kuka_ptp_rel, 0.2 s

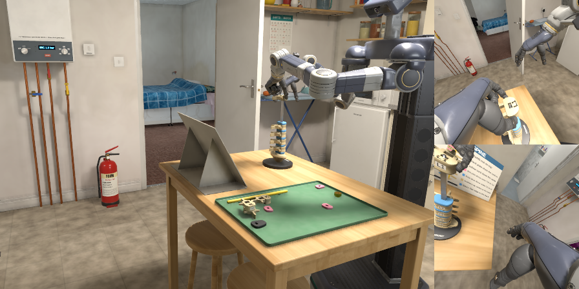R joints 101 60 -56 117 73 -95 0, 352 -422 1038, 0 0 -100, 100 0 0, 96, tips 15 -12 123, 21 106 124, 4 106 125, -13 107 122, -28 104 102. L joints -1 86 -71 67 102 -67 8, 430 -198 1083, -42 -18 -89, -41 91 1, 25, tips 17 -19 124, 15 -73 125, 6 -45 62, -10 -43 56, -22 -42 51. Torso joints 582. Base. Camera 822 1497 1275, -5 -97 -25, -100 5 1

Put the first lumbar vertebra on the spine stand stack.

L: PTP_REL {A1 0.47, A2 -3.23, A3 -0.99, A4 0.86, A5 -1.91, A6 1.86, A7 -1.04}
L: GRIP(10.3)
